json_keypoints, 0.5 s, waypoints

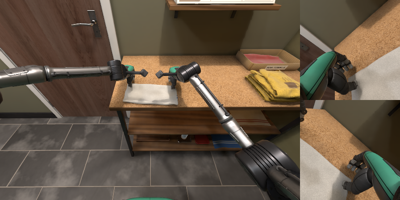R 671 -116 828, 21 1 -98, 98 6 21, 35, tips 15 21 124, 21 72 125, 4 72 125, -12 72 121, -28 75 109. L 683 100 830, 22 -2 -98, -97 7 -22, 35, tips 15 -22 124, 21 -72 125, 4 -72 125, -12 -73 121, -27 -74 109. Base. Head 0 38. Camera 158 0 1256, 68 0 -74, 0 -100 0
{"right": {"points": [646.0, -117.1, 945.5, 643.6, -117.8, 822.3, 697.7, -114.5, 833.7], "thumb": [15.5, 21.2, 124.1], "index": [21.0, 71.7, 125.5], "middle": [4.1, 71.6, 124.9], "ring": [-12.1, 71.8, 121.5], "little": [-27.9, 74.5, 109.1]}, "left": {"points": [656.9, 101.6, 946.7, 656.6, 101.7, 823.5, 710.3, 97.8, 835.8], "thumb": [15.1, -21.7, 123.9], "index": [21.0, -71.6, 125.0], "middle": [3.6, -72.2, 124.9], "ring": [-12.4, -72.8, 121.5], "little": [-27.3, -74.4, 108.8]}, "base": [0.0, 0.0, 0.000], "head": [0.000, 0.661]}

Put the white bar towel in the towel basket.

{"right": {"points": [651.7, -118.3, 949.3, 661.0, -118.0, 826.4, 714.1, -114.7, 843.1], "thumb": [15.4, 20.5, 124.3], "index": [20.9, 72.3, 125.5], "ring": [-12.3, 71.4, 121.4], "little": [-27.9, 74.5, 109.0]}, "left": {"points": [661.1, 102.3, 950.5, 672.8, 101.8, 827.9, 724.9, 97.9, 845.3], "thumb": [15.2, -21.0, 123.9], "index": [21.0, -71.4, 125.0], "middle": [4.1, -72.3, 125.0], "ring": [-13.1, -71.4, 121.9], "little": [-27.2, -74.5, 108.8]}, "base": [-0.2, 0.0, 0.000], "head": [-0.013, 0.660]}
